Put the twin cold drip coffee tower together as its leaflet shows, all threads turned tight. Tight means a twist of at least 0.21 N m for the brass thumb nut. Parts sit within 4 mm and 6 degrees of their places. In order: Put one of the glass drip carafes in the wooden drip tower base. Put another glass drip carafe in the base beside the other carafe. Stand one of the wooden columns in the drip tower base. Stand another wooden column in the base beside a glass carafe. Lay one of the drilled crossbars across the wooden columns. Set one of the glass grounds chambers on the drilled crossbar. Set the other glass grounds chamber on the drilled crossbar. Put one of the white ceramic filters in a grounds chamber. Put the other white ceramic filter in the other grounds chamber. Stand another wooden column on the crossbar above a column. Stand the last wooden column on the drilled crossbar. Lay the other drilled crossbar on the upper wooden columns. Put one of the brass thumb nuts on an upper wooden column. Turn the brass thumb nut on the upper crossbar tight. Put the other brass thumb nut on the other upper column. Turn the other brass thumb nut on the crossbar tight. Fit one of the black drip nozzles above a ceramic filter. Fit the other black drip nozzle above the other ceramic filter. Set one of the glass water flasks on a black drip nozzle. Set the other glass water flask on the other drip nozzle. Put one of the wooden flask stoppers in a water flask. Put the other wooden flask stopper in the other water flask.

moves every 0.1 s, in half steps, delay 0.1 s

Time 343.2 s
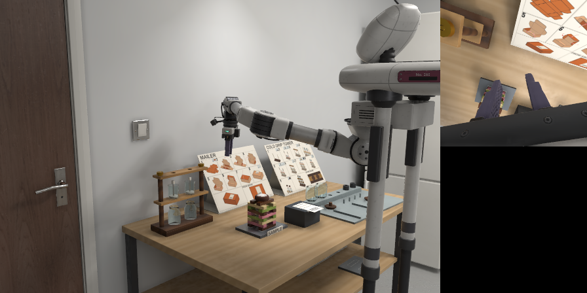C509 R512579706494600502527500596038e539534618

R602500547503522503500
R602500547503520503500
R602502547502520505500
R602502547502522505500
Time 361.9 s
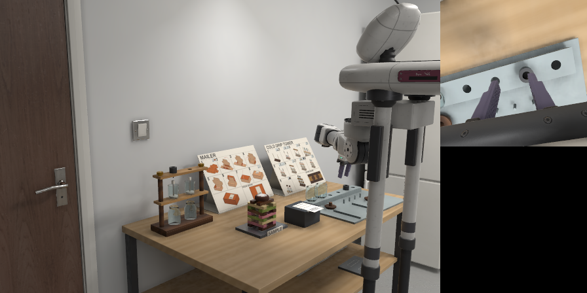C509 R667626774488598516579500561046e620556693

R509520506
hold
hold
R499512502
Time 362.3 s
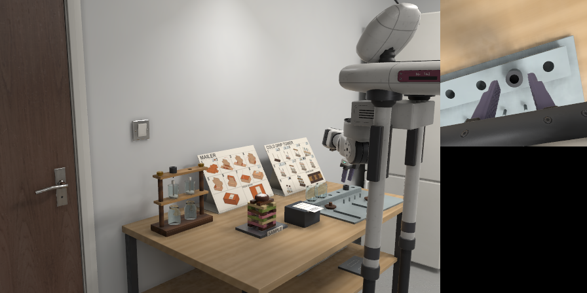C509 R670631776488598516580500560046e626560693

R500524500
R500538500
R500544500500500500460
R502538501500500500460
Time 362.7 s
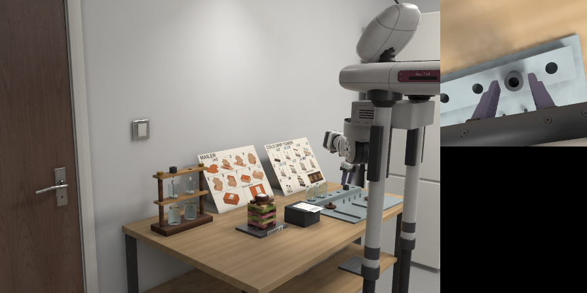C509 R670637776488598516580500560046e627562693

R503526499500502500460
R500510500500500500460
hold
hold
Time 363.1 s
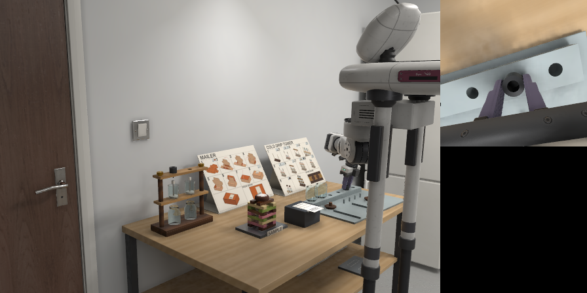C509 R670641776488598516580500560031e629565692

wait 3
R500492500
R500478500
R497464501
R496458499
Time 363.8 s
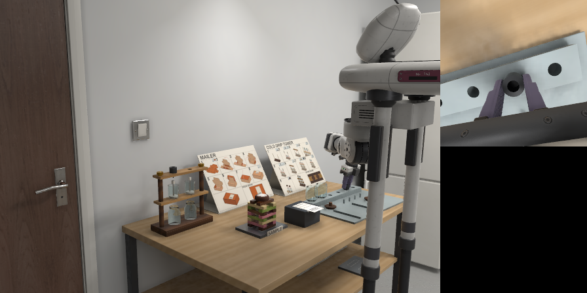C509 R670639776488598516580500560031e628564693

R489456496
R476454490
R450448480
R428442471498496499500
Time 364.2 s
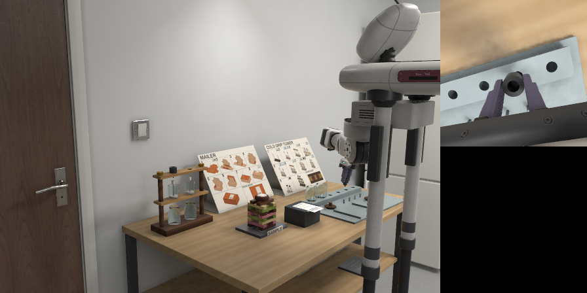C509 R668630775488598516580500560031e622559693

R411442464498494499500
R406448460498492499500
R404454459500492500500
R402458460500492500500
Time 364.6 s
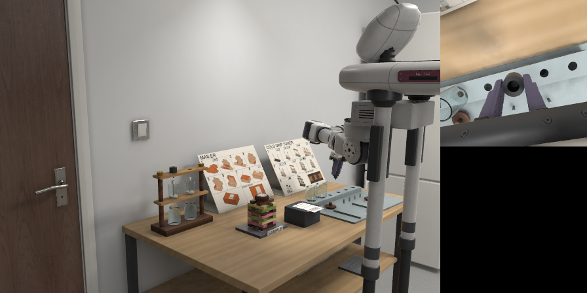C509 R651618768488598516578499563031e601550689

R400460460498492499500e407476458
R401462458498492499500
R401466458498492499500
R399468457499492502500
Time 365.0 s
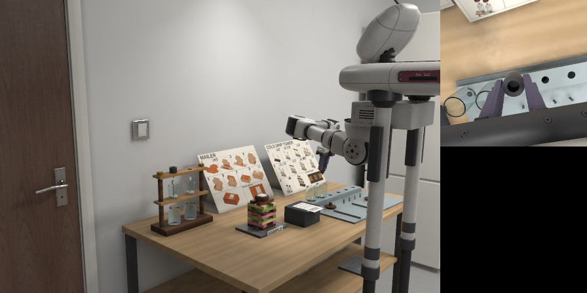C509 R630609759487598516574499567031e581544680

R399470457499492502500
R399470457500492500500
R399474457498492499500
R399476457498492499500
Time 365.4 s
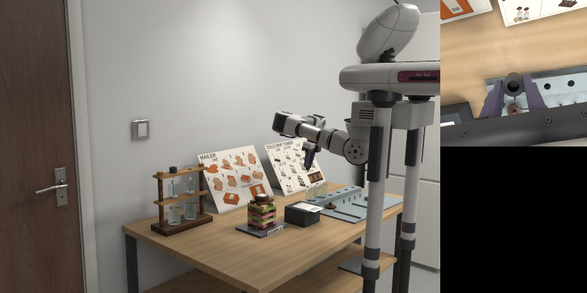C509 R609602750486598515570499571031e565539667

R399476457499492502500
R399476457499492502500
R399474457500492500500
R399474457500492500500
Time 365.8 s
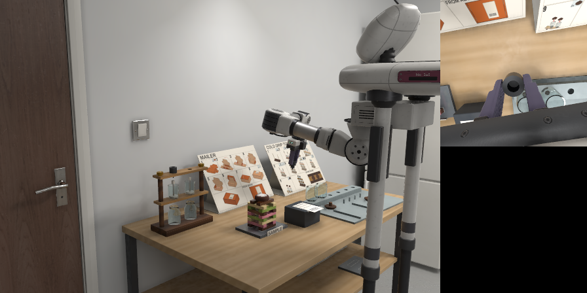C509 R588597740485598514566499575031e553535653

R399474457500492500500
R399472457500494500500
R400470460500494500500
R400468460499492502500e478498443
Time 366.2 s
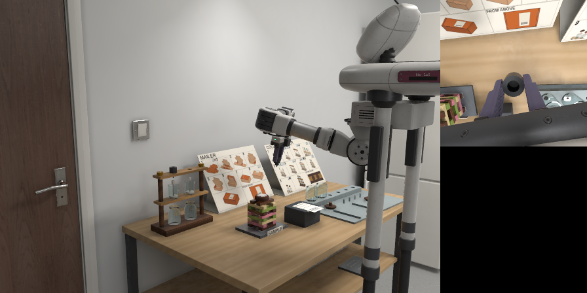C509 R566591731485598514562499579031e545532637

R400468460497492501500e481496445
R400466460500492500500
R398466459500492500500
R398466459500492500500
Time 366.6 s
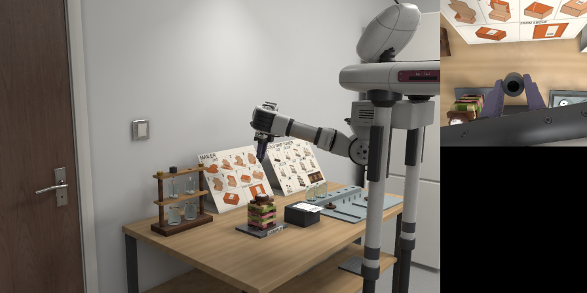C509 R545585722484598512557499582031e541531625

R401468458499492502500
R401470458499492502500
R401474456500492500500
R399476455500492500500
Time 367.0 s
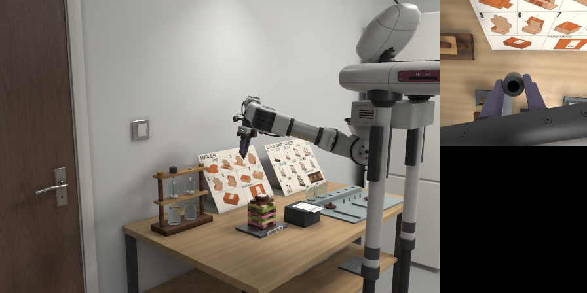C509 R524578713483598511553499585031e540530616

R398478453500492500500
R400480453499492502500
R399484451499492502500
R399488451499492502500
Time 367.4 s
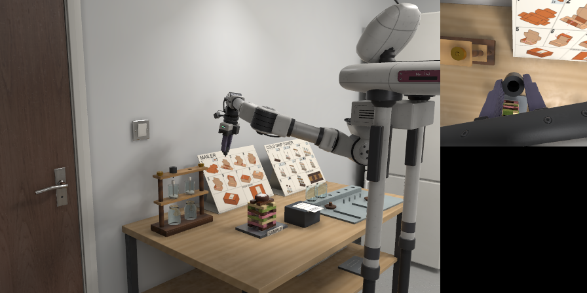C509 R503573702483598510548499588031e539529611

R400494449500492500500
R402498448500492500500
R407506447499492502500
R414512450499494502500
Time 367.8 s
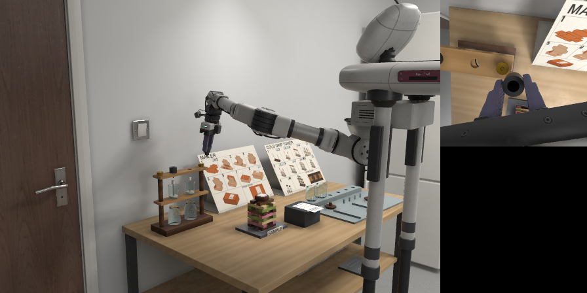C509 R482572691483598509542499591031e539531610

R440516463
R465516475
R486510488
hold
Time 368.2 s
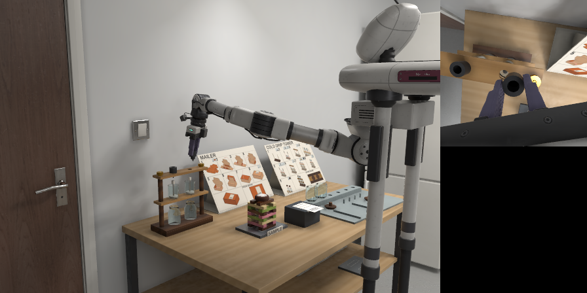C509 R469575683482598508540499592031e538533611

hold
R494506489502498501500
R487516478
R487524478
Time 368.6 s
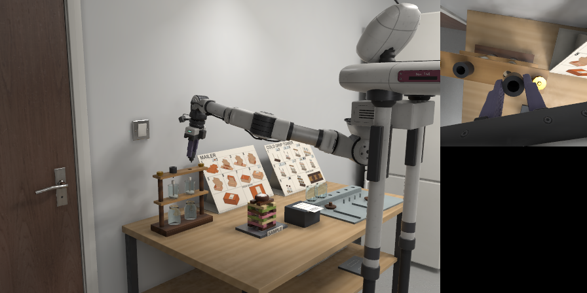C509 R467576680482598509539499592031e538534610

R492526484
R497524492
R499520497
R500516500
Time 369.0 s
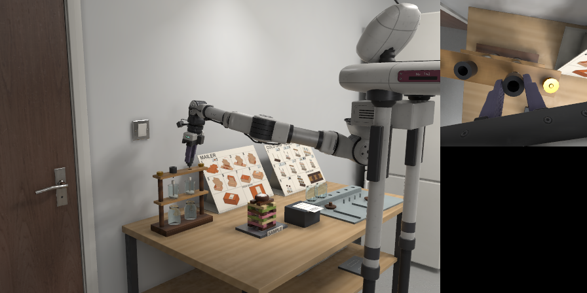C509 R466581678482598509539499592031e537536606

R500516500
R500520500
R500524500
R500522500
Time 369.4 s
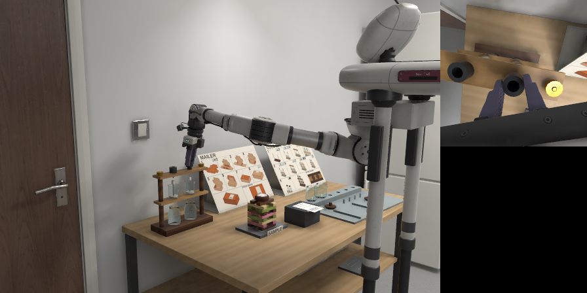C509 R466585678482598509539499592031e537538605

R500514500
R500506500
R500502500
hold
hold
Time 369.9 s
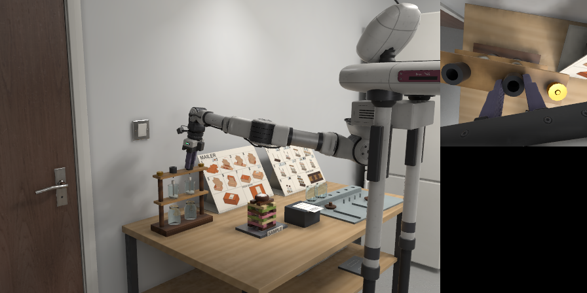C509 R466588678481598509539499592031e537540605

R500502500500500500512
hold
hold
hold
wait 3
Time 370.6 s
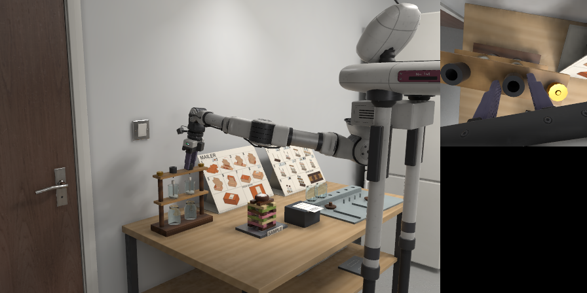C509 R466588678481598509539499592043e537540605

hold
R500484500
R500468500
R502456501
R504454501
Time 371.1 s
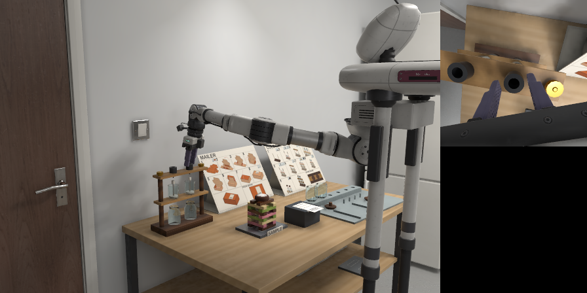C509 R466584678481598509539499592043e537538605

R517452505
R536452512
R565460520499496502500
R589470530500494504500
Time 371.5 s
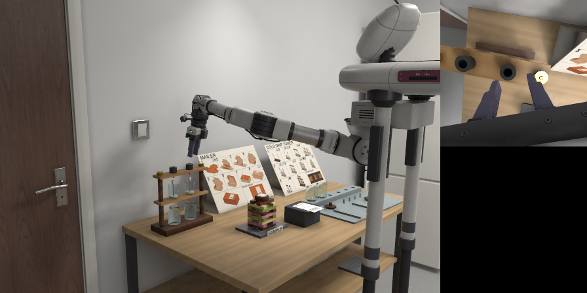C509 R471574679481598509539499592043e538533605

R605484534502492505500
R609496535503492503529
R609506533501492503500
R607514534501492503500
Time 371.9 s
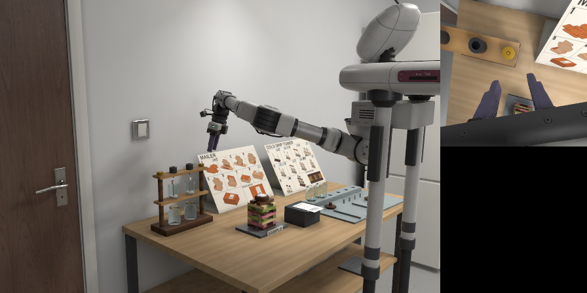C509 R493570687477597509534500594044e540528599

R607522534501492503500
R605528534501492503500
R605534534501492503500
R603538533502492501500
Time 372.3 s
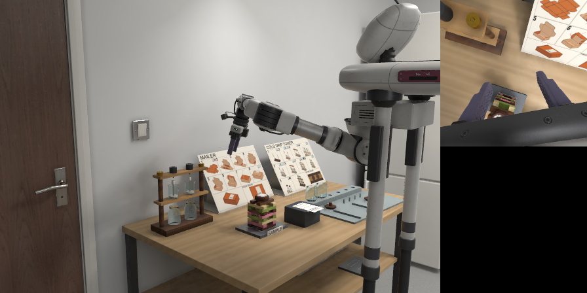C509 R515575694473596508528500596072e541525599

R603538533501492503500
R601538532501492503500e500506543
R603536533501492503500
R603534533501492503500
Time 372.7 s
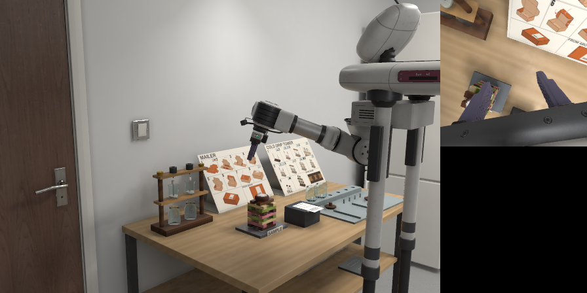C509 R537583702470595507522500598072e541525606

R605530534500492504500e501526567
R605530534501492503500e502534574
R605530534501492503500e513520581
R605528534500492504500e524504585
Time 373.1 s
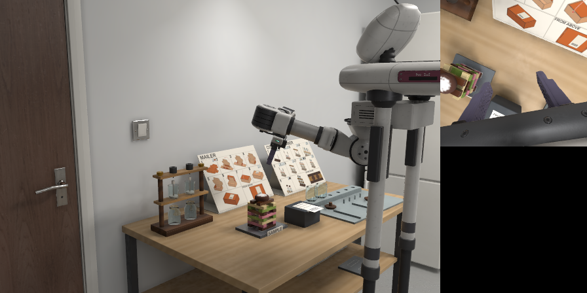C509 R559590709467594506516499599072e541529621

R606530532500492504500
R603532533501492503500
R601538532501492503500
R601542532500492504500
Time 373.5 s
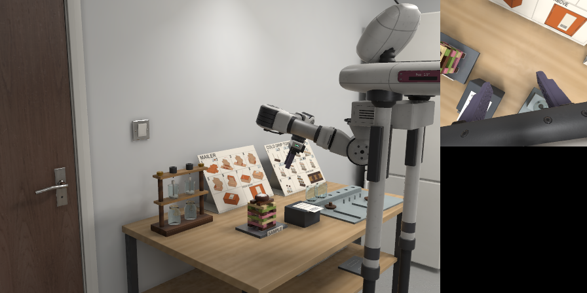C509 R581596717464593504510499599072e547530639

R600546530500492504500e557510590
R596552530501494503500e561514585
R585558525501494503500e556526574
R573562523501494503500e553540567
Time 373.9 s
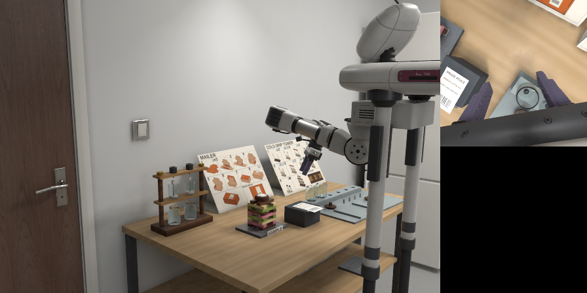C509 R601607723461592502505500600072e558533659

R548554515501494503500
R525540508
R508520501
R502506501
